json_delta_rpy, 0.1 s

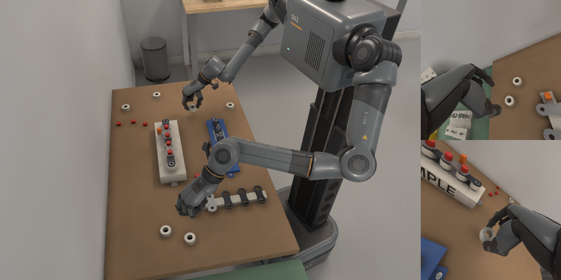R 377 -388 53, -1 -1 -100, 94 -35 0, 15, tips 15 24 123, 26 69 125, 6 44 70, -13 40 62. L 622 200 155, 0 0 -100, -99 -17 0, 30, tips 17 -14 124, 26 -78 125, 6 -44 75, -13 -40 67. Base. Camera 821 763 1012, -30 -66 -69, -90 43 -2

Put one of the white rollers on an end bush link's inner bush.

{"right": {"position": {"x": -0.1, "y": 21.5, "z": 6.1}, "grip": 0.01, "thumb": {"thumb_x": 0.9, "thumb_y": 0.4, "thumb_z": 0.3}}}
